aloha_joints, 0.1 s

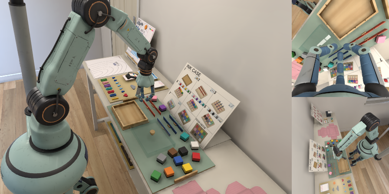R joints -13 21 110 -3 44 -5, 427 102 167, -4 -1 -100, 94 35 -4, 19, tips 0 -17 147, 15 9 146, -15 8 146. Torso joints 290. Base. Camera 12 -705 836, 38 71 -59, 90 -44 4
[-0.233, 0.374, 1.917, -0.044, 0.774, -0.095, 0.13, 0.000, -0.017, 0.147, 0.015, 0.009, 0.146, -0.015, 0.008, 0.146, 0.290, 0.000, 0.000, 0.000]

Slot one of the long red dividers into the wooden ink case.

[-0.306, 0.515, 1.753, -0.039, 0.800, 0.166, 0.14, 0.000, -0.018, 0.147, 0.015, 0.009, 0.146, -0.015, 0.009, 0.146, 0.290, 0.000, 0.000, 0.000]
